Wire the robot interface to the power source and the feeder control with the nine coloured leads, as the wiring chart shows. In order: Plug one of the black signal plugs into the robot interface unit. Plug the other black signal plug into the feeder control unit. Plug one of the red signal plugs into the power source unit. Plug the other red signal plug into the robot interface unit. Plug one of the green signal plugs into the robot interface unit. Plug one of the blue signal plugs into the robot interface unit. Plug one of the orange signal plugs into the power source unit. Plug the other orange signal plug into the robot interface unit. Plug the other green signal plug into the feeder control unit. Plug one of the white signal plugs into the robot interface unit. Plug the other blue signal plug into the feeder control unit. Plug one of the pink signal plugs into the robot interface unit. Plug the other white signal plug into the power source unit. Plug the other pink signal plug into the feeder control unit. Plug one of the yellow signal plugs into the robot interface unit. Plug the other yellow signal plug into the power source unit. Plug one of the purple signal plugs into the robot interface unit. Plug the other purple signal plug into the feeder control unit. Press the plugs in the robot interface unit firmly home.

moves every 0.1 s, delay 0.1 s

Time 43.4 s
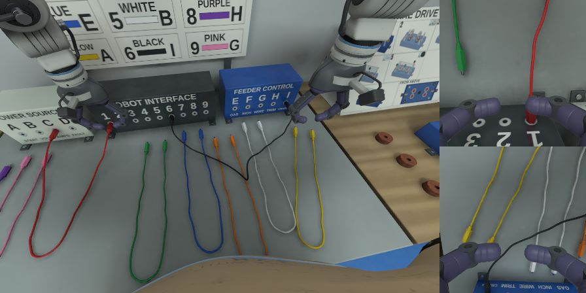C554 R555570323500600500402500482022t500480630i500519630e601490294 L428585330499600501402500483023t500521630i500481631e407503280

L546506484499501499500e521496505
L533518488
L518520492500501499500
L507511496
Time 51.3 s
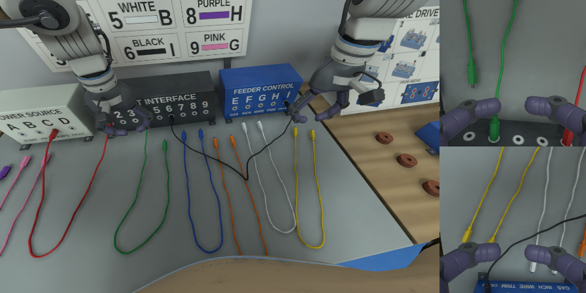C554 R555570323500600500402500482022t500480630i500519630e600490294 L443584326500600500405500469022t500520630i500481631e413502281

B500477464
B500471453
B501471454
B501478464
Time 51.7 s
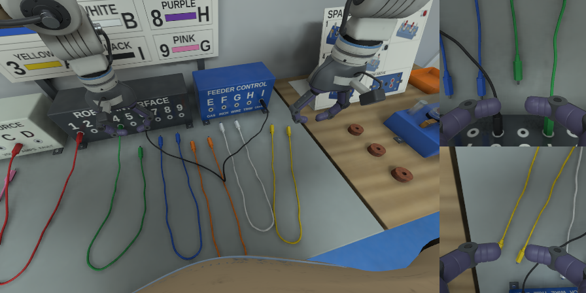C554 R555570323500600500402500482022t500480630i500519630e598490295 L444584326500600500405500469022t500520630i500481631e411502279

B500489482
R495497498500500499500
hold
R500499499
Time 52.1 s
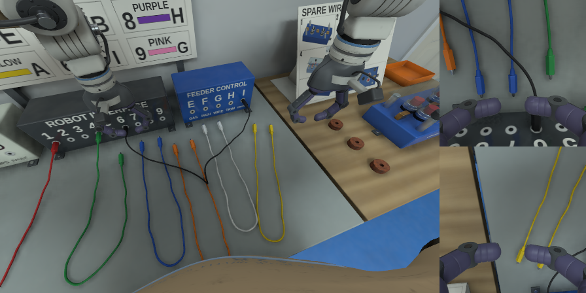C554 R554569323500600500402500481022t500480630i500519630e599490294 L443584326500600500405500469022t500520630i500481631e412502281

hold
hold
hold
hold
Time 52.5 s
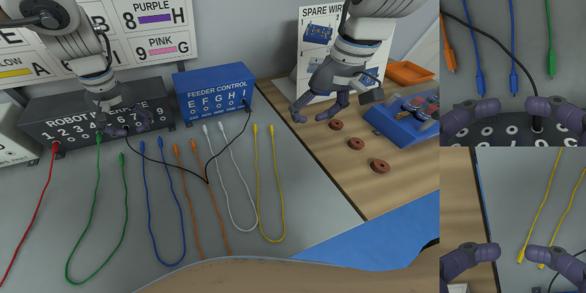C554 R554570323500600500402500482022t500480630i500519630e600490294 L443584326500600500405500469022t500520630i500481631e413502282

L499512499
L499526499e500513507
L498536499
L498536499
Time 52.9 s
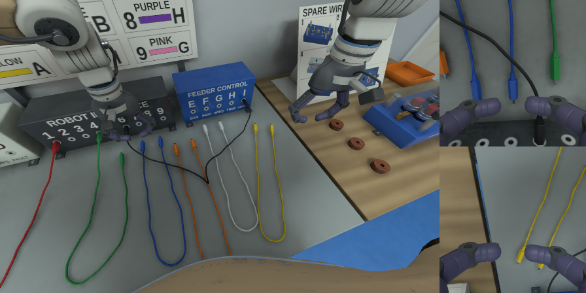C554 R555570323500600500402500482022t500480630i500519630e600490294 L443592326500600500405500469022t500520630i500481631e413504283

L499530499
L500521499
L500510499
Lt500500501
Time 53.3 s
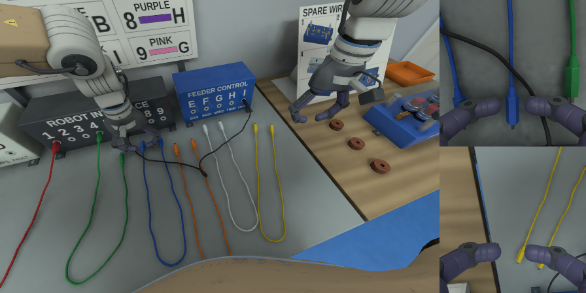C554 R555570323500600500402500482022t500480630i500519630e600490294 L443603326500600500405500469022t500519629i500481631e412512286

hold
hold
hold
hold
Lt500501501
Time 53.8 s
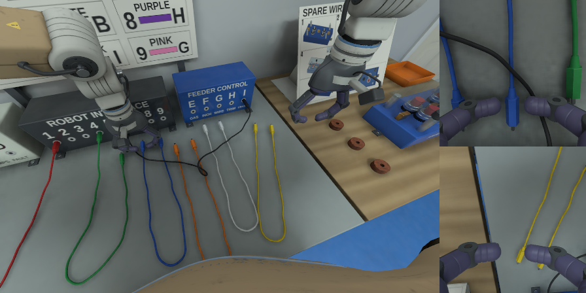C554 R554570323500600500402500482022t500480630i500519630e600490294 L443603326500600500405500469021t500519630i500481631e412512286

hold
Lt500496501i500505500
hold
Li500505500
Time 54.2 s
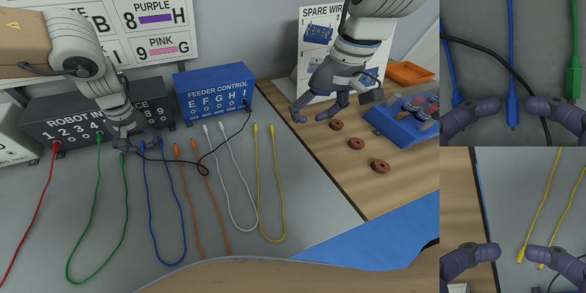C554 R554570323500600500402500482022t500480630i500519630e600490294 L443603326500600500405500469020t500518630i500482631e412512286

Lt500497501i500505500
L500500498t500497500i500505500
Lt500497500i500505500
Lt500499499i500504498
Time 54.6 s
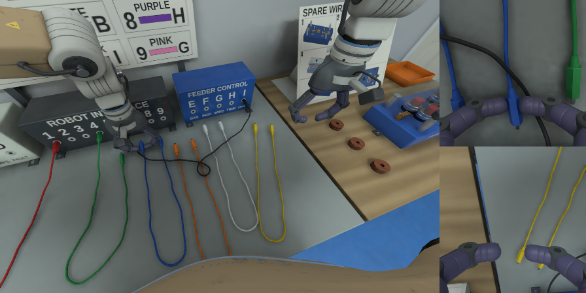C554 R555570323500600500402500482022t500480630i500519630e600490294 L443603326500600500405500469010t500514630i500488631e412512286

Lt500498499i500506497
L500498498t500497499
L500486498i500506497
L499470499t500497499
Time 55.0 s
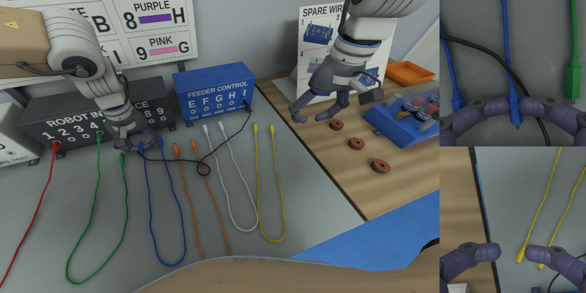C554 R555570323500600500402500482022t500480630i500519630e600490294 L443603326500600500405500469007t500514630i500490630e412512286

L496456498499500502500t500496498i500506497
L491451496498500504500i500507497e514467488
L476464490498500506500t500495498i500508496e505470485
L459484485498499507500e489482485
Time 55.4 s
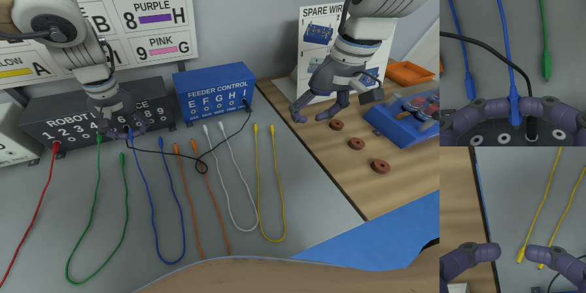C554 R555570323500600500402500482022t500480630i500519630e600490294 L440586325496600499405496469007t500513630i500490631e413503282

L448496481497499507500t500494497i500510495e479492487
L446498480497499506500t500493496i500511494e476496487
L447499480497499506500e477497487
L448500481498499507500t500492495i500513492e480499488
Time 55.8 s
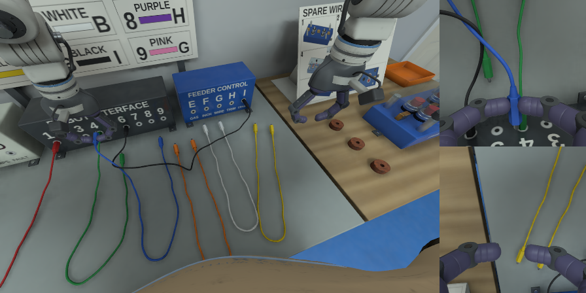C554 R555570323500600500402500482022t500480630i500519630e600490294 L419584318487599495406487468006t500513630i500490631e406497275

L454508487498500507500e486504495
L462516494498500507500t500491495i500514492
L474520504i500515491
L487517511t500490494i500515490
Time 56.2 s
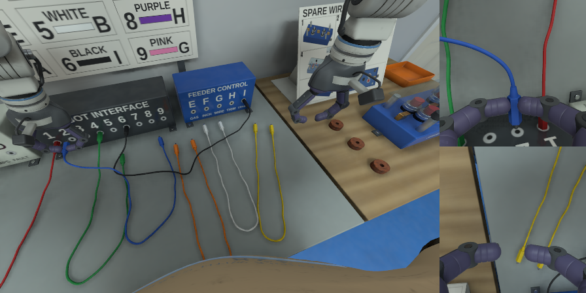C554 R555570323500600500402500482022t500480630i500519630e600490294 L401589314479597492408477468006t500513630i500490631e398498272

L496510509500500501500
Lt500489493i500517489
hold
Lt500488493i500518488
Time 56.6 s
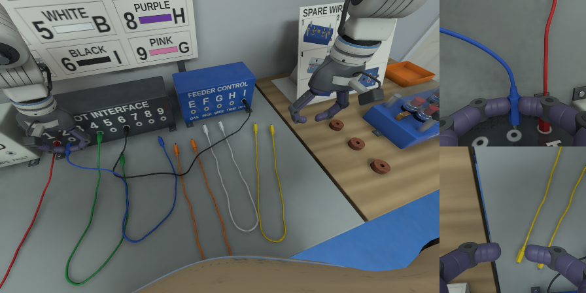C554 R555570323500600500402500482022t500480630i500519630e600490294 L399593317478597492408476468006t500513630i500490631e399502275

hold
Lt500487492i500520487
hold
L500498500t500487491i500521485
